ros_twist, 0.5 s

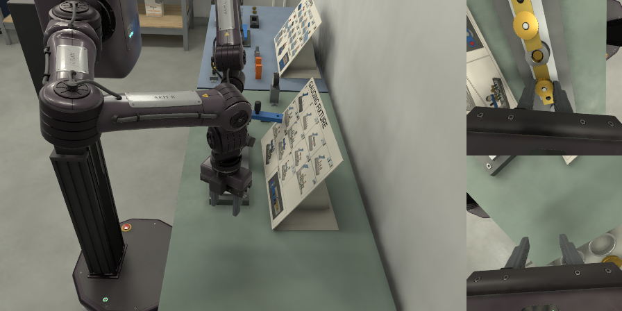R 405 -384 1047, 0 0 -100, 87 -49 0, 50. L 411 -28 972, 0 0 -100, -94 33 0, 27. Base. Camera 421 -1049 1754, 0 77 -64, 100 2 3

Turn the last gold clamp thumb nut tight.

right_twist: {linear: {x: 0.000, y: 0.000, z: 0.000}, angular: {x: 0.00, y: 0.00, z: 0.00}}
right_gripper: {position: 0.050}
left_twist: {linear: {x: -0.002, y: 0.000, z: 0.002}, angular: {x: 0.00, y: 0.00, z: 0.00}}
left_gripper: {position: 0.039}
cmd_vel: {linear: {x: 0.000, y: 0.000}, angular: {z: 0.000}}
